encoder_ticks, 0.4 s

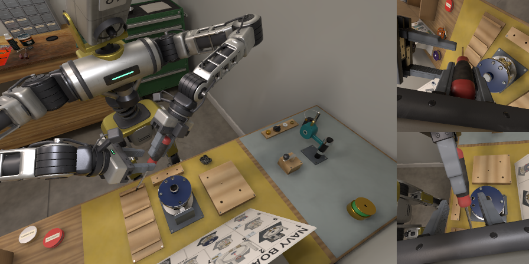R joints 103 58 -98 117 -53 54 -45, 378 -80 249, -4 71 -70, 100 6 0, 51. L joints 111 36 -105 118 111 -36 78, 375 -38 248, 6 -70 -71, -5 71 -71, 29. Torso joints 473. Base. Camera 716 -120 692, -55 37 -75, 60 80 -5
3217,2707,937,3383,1450,2662,1540,51,3306,2463,851,3395,3314,1643,2937,29,473,0,0,2048

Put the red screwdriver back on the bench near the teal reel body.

3193,2674,921,3391,1412,2612,1562,51,3305,2463,851,3395,3314,1644,2936,0,473,0,0,2048
